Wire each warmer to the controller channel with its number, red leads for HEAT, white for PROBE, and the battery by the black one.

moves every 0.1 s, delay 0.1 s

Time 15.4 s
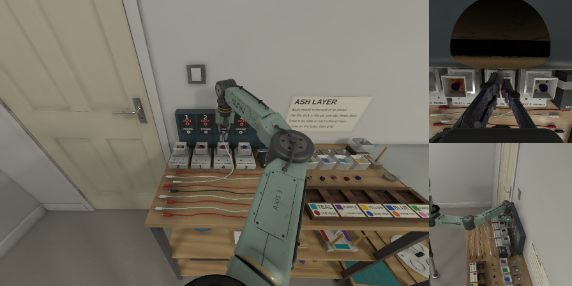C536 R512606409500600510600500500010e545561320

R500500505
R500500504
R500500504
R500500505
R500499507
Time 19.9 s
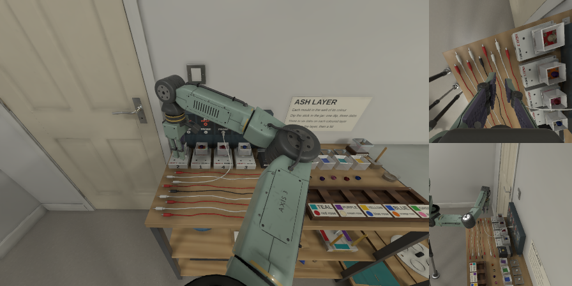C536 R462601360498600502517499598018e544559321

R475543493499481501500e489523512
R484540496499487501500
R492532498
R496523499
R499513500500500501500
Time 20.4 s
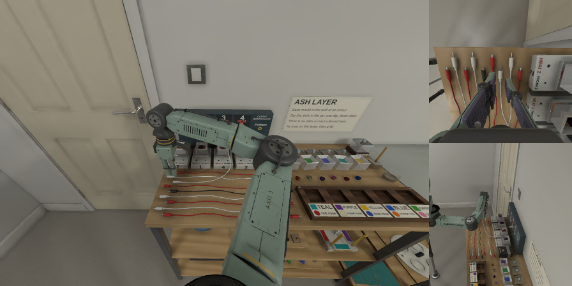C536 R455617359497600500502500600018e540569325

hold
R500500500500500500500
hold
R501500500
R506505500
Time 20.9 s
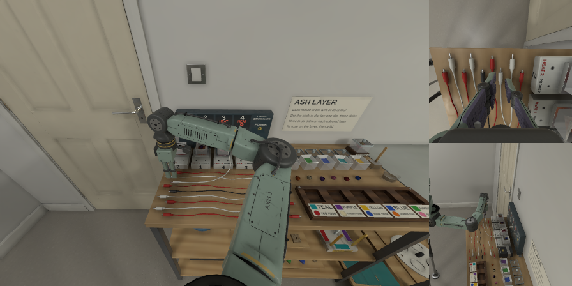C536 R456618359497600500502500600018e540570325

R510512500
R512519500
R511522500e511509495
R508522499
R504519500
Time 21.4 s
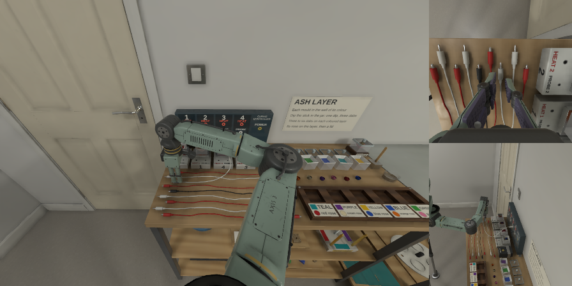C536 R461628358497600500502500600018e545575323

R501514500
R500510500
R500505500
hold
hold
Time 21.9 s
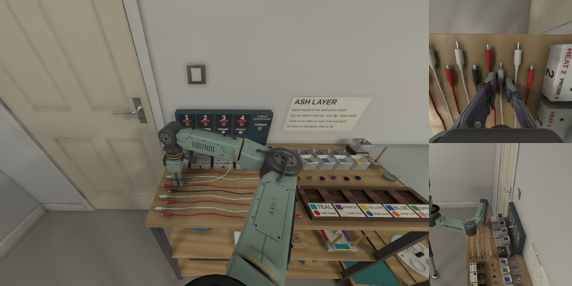C536 R461631359497600500502500600018e546577323

R500502500500500500482
hold
hold
R500501500
hold
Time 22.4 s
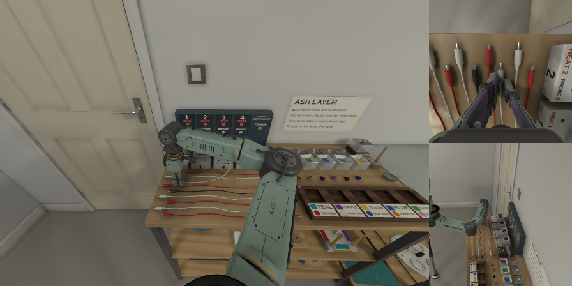C536 R461632359497600500502500600011e546577323

hold
hold
hold
R504488501
R510474503
R522463506e513480490
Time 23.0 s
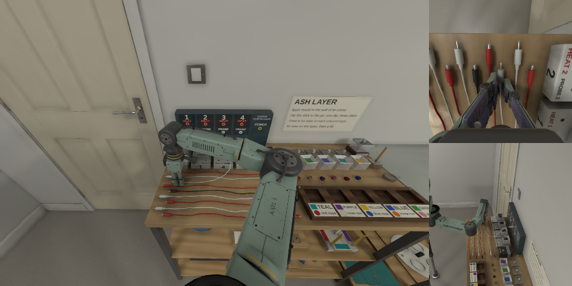C536 R463627359497600500502500600010e547575322

R533462509501499500500
R542465512505498499500
R546471513511496498500
R547477514516491495500e533487470
R544483513519486493500e532489468
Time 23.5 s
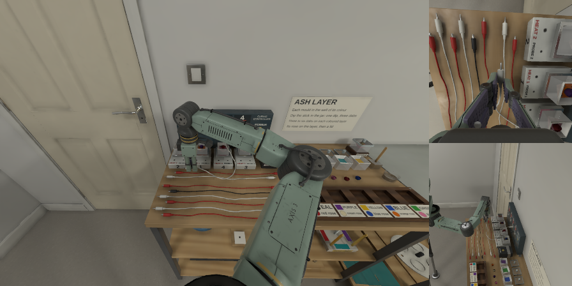C536 R484610365499599514494486599010e561568311

R542486513521482491500e531494466
R540489513521481490500e529498465
R539491512521481488500
R538492512521481487500
R536494511520482485500
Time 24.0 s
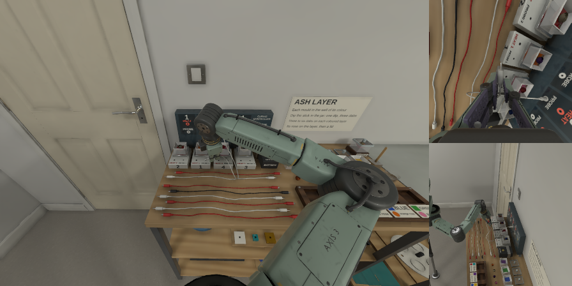C536 R505604372506586551458456579010e576567292

R536495511520482483500
R534497511520483481500e520505460
R534498511520485480500
R533500510520486479500
R532501510519487478500
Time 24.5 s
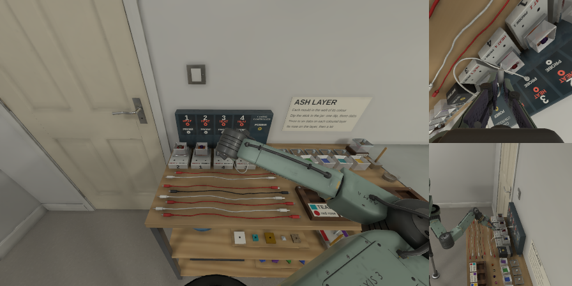C536 R523603377512559580423455545010e586572272

R532503510519488476500
R531505509519490475500
R530508509520492475500
R526510509519494475500
R523515508517496476500
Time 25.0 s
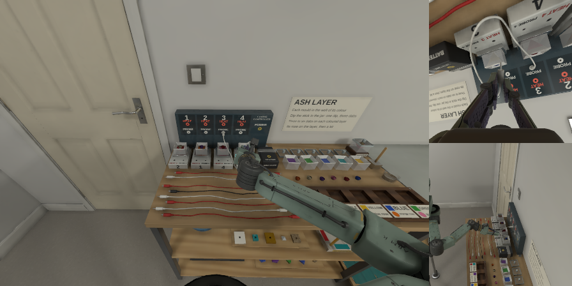C536 R538606382515526595404481520011e590585256

R518518506514497480500
R511519504509499488500
R506517502504500495500
R503511501
R501504500
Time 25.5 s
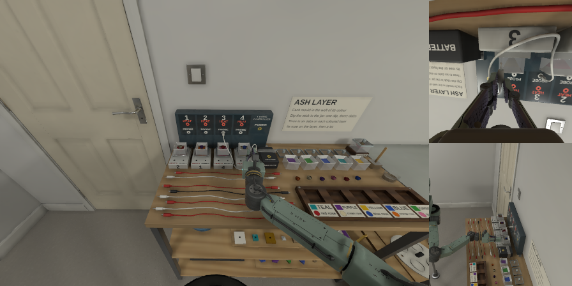C536 R544615384516506599401502515011e589599252

hold
hold
R501501501500500499500
R501502501500500498500
R501504501
R501505500
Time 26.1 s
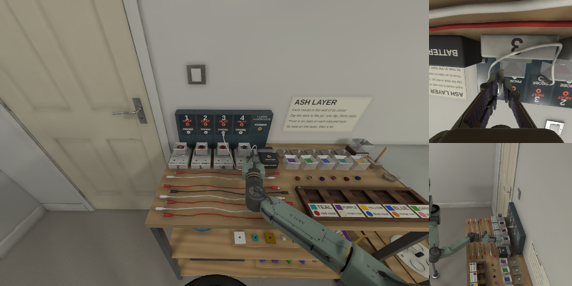C536 R544616384516505599401504515011e589599253

R500505500
R500504500
R500503500
R500504500
R500507500
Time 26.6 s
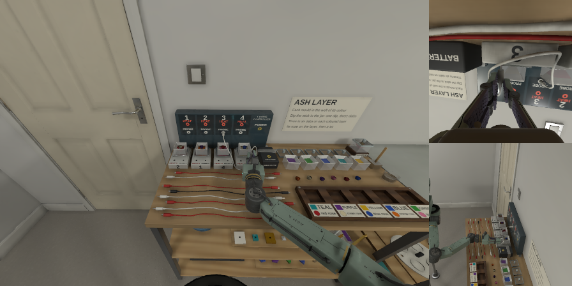C536 R545618384516505599401504516011e588601252

R500510500
R500512500
R500513500
R501513500
R501514501
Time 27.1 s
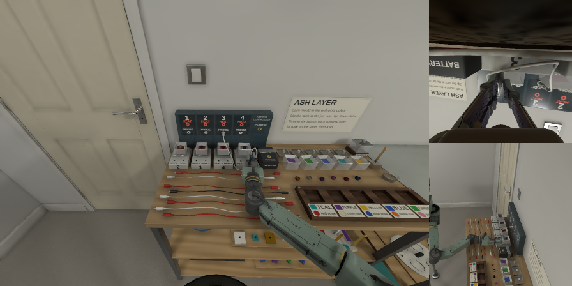C536 R545621384516503599401504516011e588605252

R501513501
hold
R500505501
R500501501
R500499501
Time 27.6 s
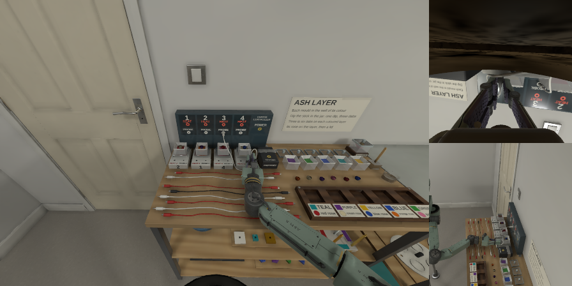C536 R545622384516504599401504516011e588605252

R500497501
hold
hold
R500497500501500500510
hold
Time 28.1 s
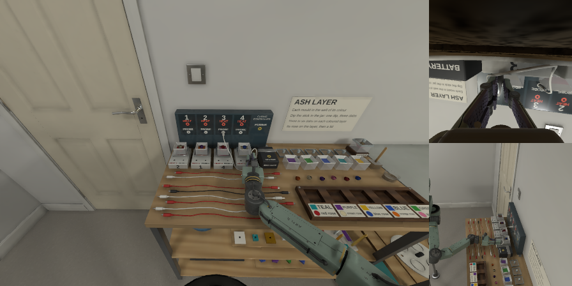C536 R544622384516506599401504516011e588603252

hold
hold
hold
hold
hold
R500499494
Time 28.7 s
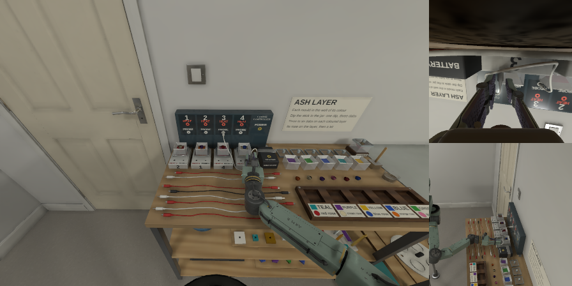C536 R545621384516505599401503516021e588603252

R499496487499500500497
R498485482497500500500
R499475481494500503500
R501472484489503518500
R503475489485507534500
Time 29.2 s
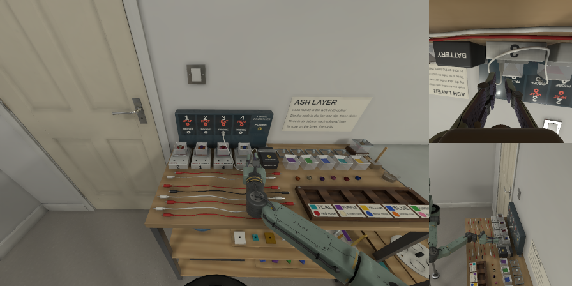C536 R544613376516515597402495517018e590590247

R504479493485511542500
R505483496486514543500
R506487497486517542500
R507488498486520541500
R508489498487523540500
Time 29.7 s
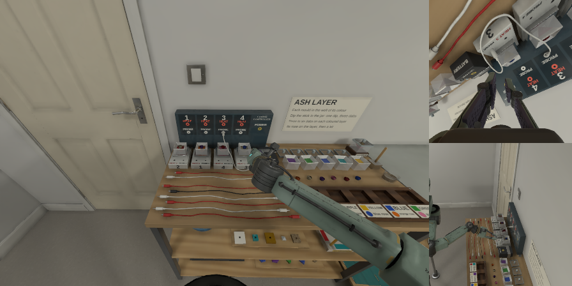C536 R547604374515548586432442545018e590576248

R508491498487525537500
R509493498487528535500
R510493498487531534500e496492524
R510495498487533532500e496490522
R511495499487535530500e495489523
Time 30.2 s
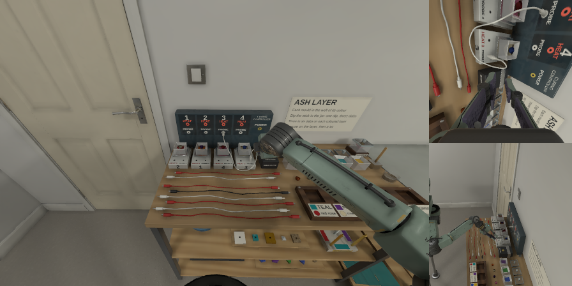C536 R552599373512575565508434575018e589573258

R511496499488537527500e494489524
R512497499488538524500e494489522
R513499499488540522500e493489522
R513500499488541519500e492488522
R513501499488543517500e491487522
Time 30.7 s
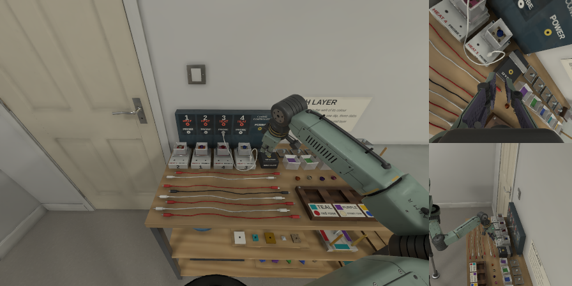C536 R558597372509592539579470553018e586567270

R513502499488543515500e491488520
R514504499489545513500e491491520
R515505499490545510500e492493517
R514507499490545507500e492495516
R514509499491545506500e492495517
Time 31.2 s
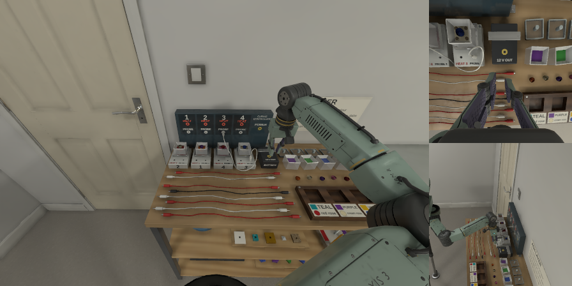C536 R566600371505599510596498472018e581563280

R514512500493546504500e494498512
R515514500496546502500e497501507
R515518499498547501500e500504502
R514521499500547500500e503508497
R511523500502543500500e504509496
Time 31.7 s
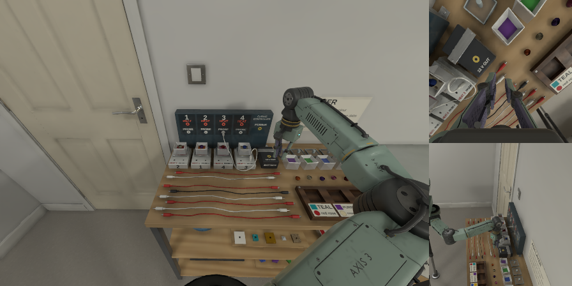C536 R573607371503600499550498413018e580564283

R508525500502536500500e504510496
R505523500501528500500e503509497
R503518500501520500500
R500510500501510499500
hold
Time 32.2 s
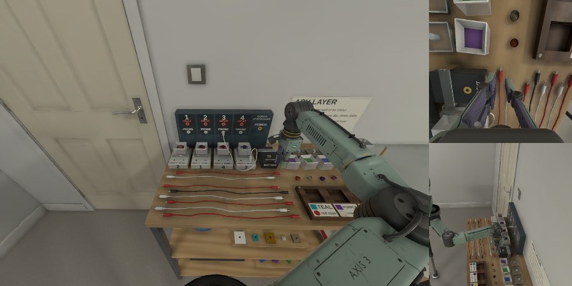C536 R576618371503600500498500400018e582568282

R500500500500500500500
hold
hold
R494506500
R489513500
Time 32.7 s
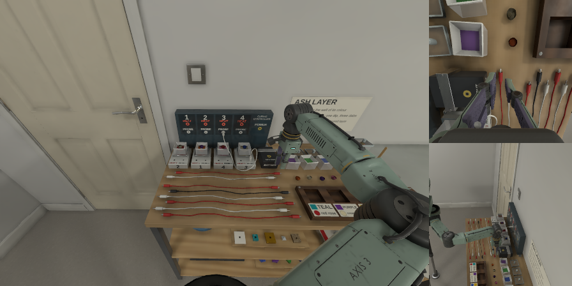C536 R575619371503600500498500400018e582569282

R488519500
R490522500
R494522500
R497519500
R499514500e501505499
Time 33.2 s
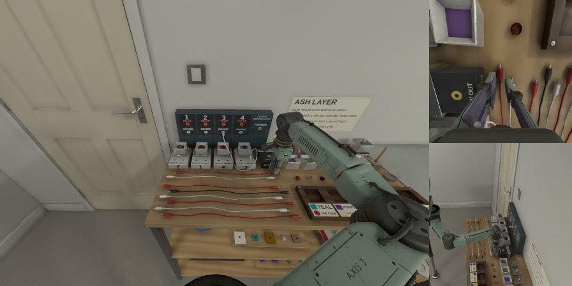C536 R571628371504600500498500400018e582574282

R500510500e500500501
R500505500
hold
hold
R500502500500500500482
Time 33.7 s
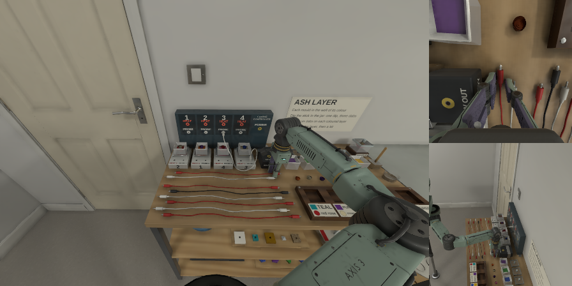C536 R571632371503600500498501400018e583575282

hold
hold
hold
hold
hold
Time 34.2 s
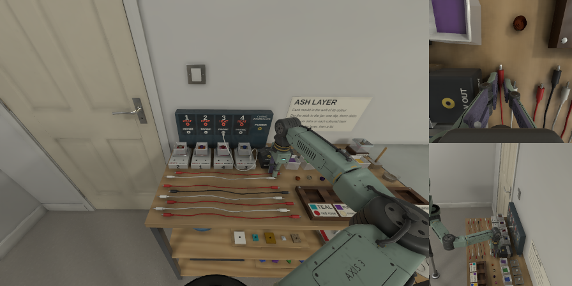C536 R571632371503600501498501400011e583575282

hold
hold
R499487500
R498471501499499500500
R494456504500497500500
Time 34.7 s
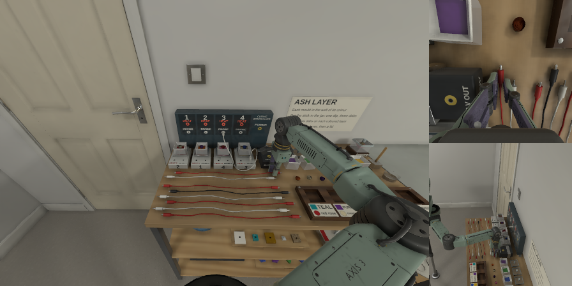C536 R570624372503600500499500400011e582572282

R488449506500494500500e491474510
R482448509500488500500e488473514
R478452512500481500500e486477517
R474457515500476500500e484481520
R470462517500474500500e482483521
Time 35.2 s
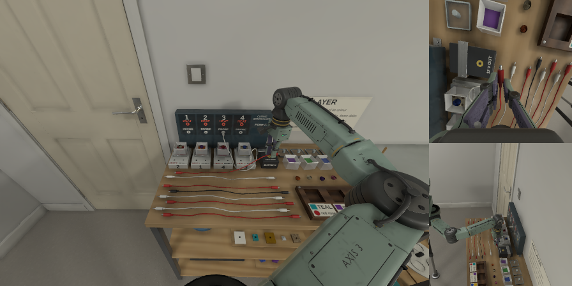C536 R559599378503600502529501404010e576560290

R469470518500473500500e481487522
R467474519500471500500e479488524
R466479519500471500500e478490524
R465482520501470500500
R465486521501470500500
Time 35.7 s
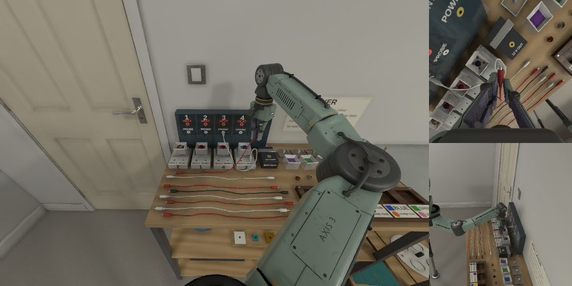C536 R543588387502600503570501429010e565554302

R465488522501470500500
R464492523501470499500
R464496523502470499500e473496522
R463501525502470499500
R464505526501472499500
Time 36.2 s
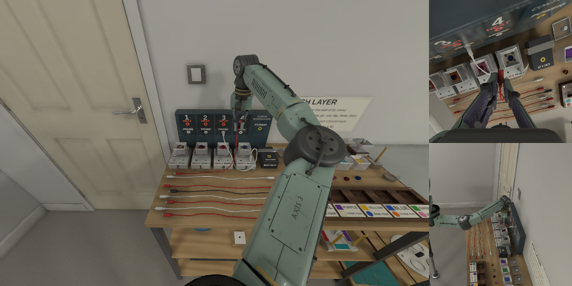C536 R522584400501600505598500481010e550553315

R467513525501479499500
R473518524502487500500
R482519519501494500500
R492517512501498500500
R498510506
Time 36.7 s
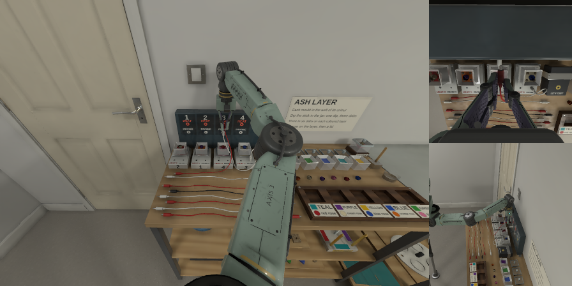C536 R512593410500600506600500499010e538558323

hold
R500500500
hold
hold
R500500502500499500500
R500500503501498500500
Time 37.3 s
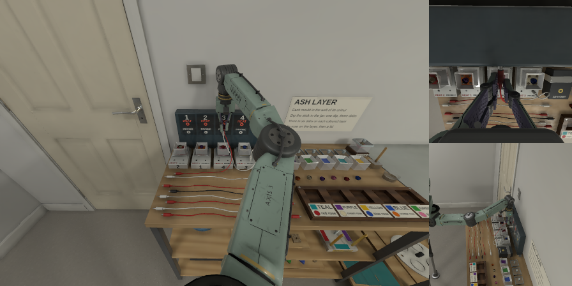C536 R512593410500600507600500499010e538559324

R499500504501498500500
R500500504
R500500504
R500500504
R500500505
